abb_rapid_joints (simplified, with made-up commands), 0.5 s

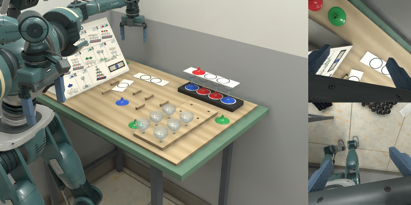R joints -11 125 36 123 -49 88 -133, 319 -267 357, 0 0 -100, 0 -100 0, 110. L joints 95 118 -89 62 -94 94 -143, 73 771 178, 1 0 -100, 100 6 1, 110. Torso joints 445. Base. Camera 873 -917 807, -33 81 -48, 93 37 -1
T_ROB_R: MoveAbsJ [-10.7,125.3,35.9,122.6,-49.3,87.8,-133.5], v10, fine, tool0;
T_ROB_R: g_MoveTo 110.0;
T_ROB_L: MoveAbsJ [95.3,118.2,-89.3,62.1,-94.2,93.6,-142.8], v10, fine, tool0;
T_ROB_L: g_MoveTo 110.0;
Set_torso [445.2];
Set_base [0.0,0.0,0.0];

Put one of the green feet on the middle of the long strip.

T_ROB_L: MoveAbsJ [104.9,114.8,-106.7,44.9,-91.8,83.3,-155.5], v200, fine, tool0;
Set_base [-0.1,0.0,0.0];
